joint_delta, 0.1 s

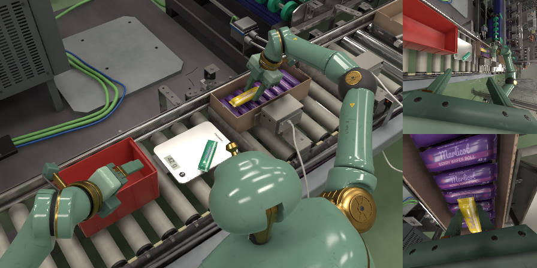R joints -35 132 38 64 -65 83 -117, 658 -414 78, 16 29 -94, -99 0 -16, 33. L joints 106 53 -25 129 -102 104 51, 428 147 316, 40 -72 -57, -19 -68 71, 81. Torso joints 130. Camera -85 308 1031, 54 -38 -75, -58 -82 -1

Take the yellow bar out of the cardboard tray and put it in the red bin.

R538496494518495518507490 L514476463501463506566477
